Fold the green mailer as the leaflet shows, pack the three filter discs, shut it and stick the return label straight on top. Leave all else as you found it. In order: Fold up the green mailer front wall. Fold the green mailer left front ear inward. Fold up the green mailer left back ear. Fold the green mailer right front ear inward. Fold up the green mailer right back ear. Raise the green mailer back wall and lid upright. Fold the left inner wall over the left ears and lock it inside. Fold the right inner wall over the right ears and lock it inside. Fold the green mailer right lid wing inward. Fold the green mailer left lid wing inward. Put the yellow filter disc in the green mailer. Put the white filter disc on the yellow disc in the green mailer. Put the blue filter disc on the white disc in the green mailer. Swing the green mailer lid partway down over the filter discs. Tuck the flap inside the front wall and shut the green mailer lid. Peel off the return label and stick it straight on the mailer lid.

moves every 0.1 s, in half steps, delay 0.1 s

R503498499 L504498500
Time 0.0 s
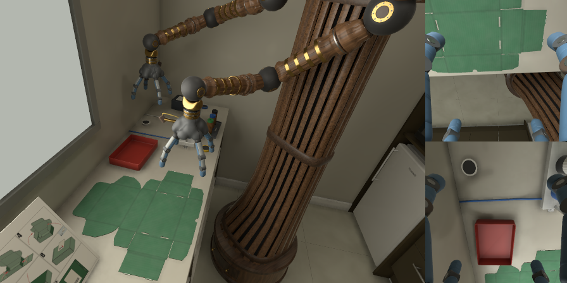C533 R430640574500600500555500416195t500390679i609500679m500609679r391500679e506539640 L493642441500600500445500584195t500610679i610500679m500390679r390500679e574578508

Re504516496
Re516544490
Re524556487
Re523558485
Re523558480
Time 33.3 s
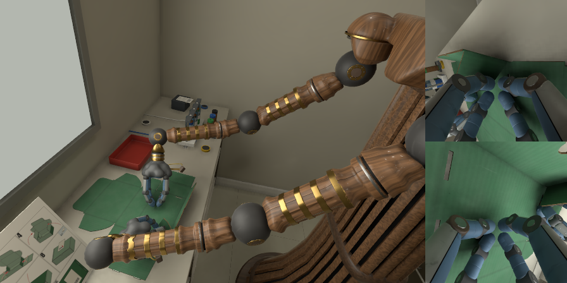C533 R463701430507580440435458436014t500484678i518500679m500518679r483501679e558624491 L471700394541561568538556426016t500518679i517501678m500482679r482500679e541626355

L528500525500536500500i503499501
R499534497502502501500t500485507r471492509 L530500521497532501500
L509500504498506499500
R500532496t500484508r469492510 L482498487500478500500i500501500
Rt500483508 L471500472500464500500i499501500
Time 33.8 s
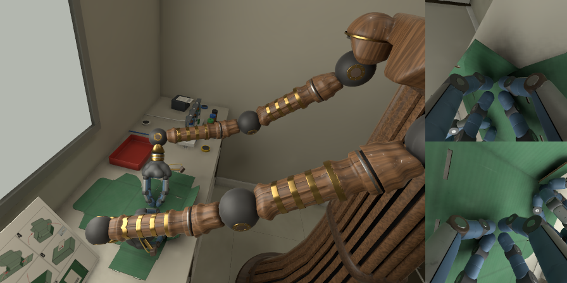C533 R462701430507580440435458437013t500485677i518500679m500518679r484501678e558624490 L476700398555562556520556419017t500518679i519499679m500482679r482500679e535619357

Rr469491510 L472502466500462500500
Rr468491510 L475502461501462498500i499501500
Rt500482508 L482502455503462499500e545542495
L490502439500464500500e548544493
Rr467491510 L496502427499468502500e544538484
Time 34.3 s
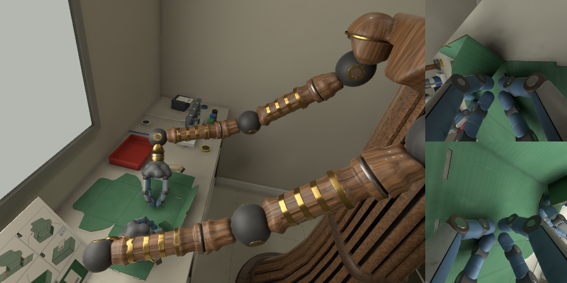C533 R462701430507580440435458437013t500485677i518500679m500518679r484501678e558624490 L469699390535561571544556430016t500518679i518500679m500482679r482500679e544629354

L486498433502484510500e520516478
Rt500481508r467491510 L471494450503502521500
Rr466491510 L460490473501512530500
L457490492500518531500
L457490506498520530500
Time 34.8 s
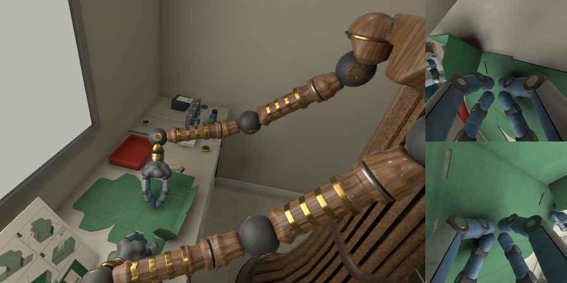C533 R462701430507580440435458437014t500484677i518500679m500518679r484500678e558624490 L462698375518564574539565435016t500518679i518500679m500482679r482500679e546631349

L454490508498520530500
Rt500481508r465492510 L455492509500520531500
L456490512500520531500
L456490512500520531500
L455490514500520531500
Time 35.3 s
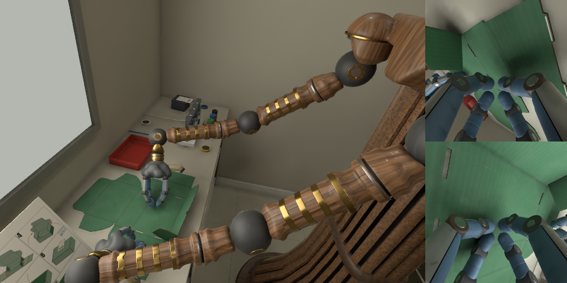C533 R462701430507580440435458437014t500484677i518500679m500518679r483500678e558624490 L451696377514568572509571431016t500518679i518500679m500482679r482500679e540626348

Rr464492510 L456492512498520530500
L456494512498520530500
L459504511499518529500
L463516511500516527500
Rr463492510 L477514506498510517500
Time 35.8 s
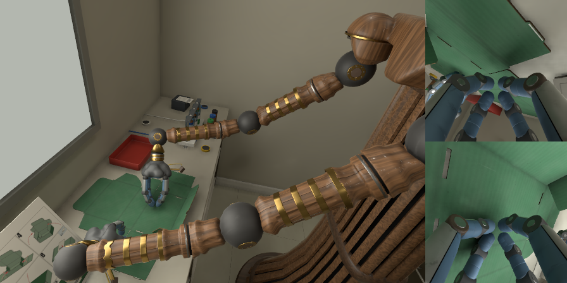C533 R462701430506580440435458437014t500484678i518500679m500518679r483500678e558624490 L438695381507571570472569433016t500518679i518500679m500482679r482500679e531615346

hold
Rt500481509
Rr463493511
hold
Rt500481508 Le493492505
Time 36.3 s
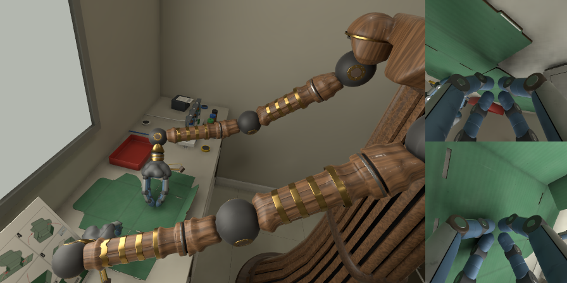C533 R462700430506580440435458437014t500484678i518500679m500518679r482500678e558624490 L436696381506572569467567433016t500518679i518500679m500482679r482500679e530615346

hold
Le490488511
L500502500500500500500e490488515
L499500502e490488515
Le492490512
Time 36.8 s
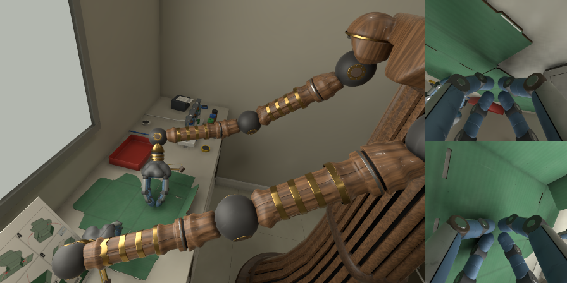C533 R462700430506580440435458437014t500484678i518500679m500518679r482500679e558624490 L436696381505572570467567434016t500518679i518500679m500482679r482500679e529613349

hold
Le491488509
Rt500481507 Le488484514
hold
Rr463493511 Le491486509
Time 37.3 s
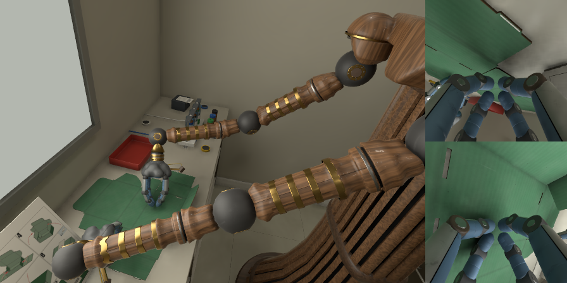C533 R462700430506580440435458437014t500484678i518500679m500518679r482499678e558624490 L436696381505572570467567434016t500518679i518500679m500482679r482500679e528611353

Rr463494511
Le489484508
Le488482507
Lt500501500i502500500m500499500r498500500
Rr464495511 L499512502t500506500i506500500m500495500r494500500e489486490
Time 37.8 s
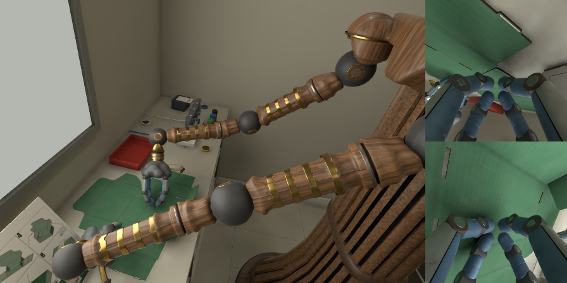C533 R462700430506580440435458437015t500483678i518500679m500518679r482499678e558624490 L436696381505572570467567434016t500518679i518500679m500482679r482500679e526608355

L502524501e488486474
Rt500483507 L502520505e495492479
R502536496r464496511 L502510510
R503536495 L504502515m500499500
L505502518
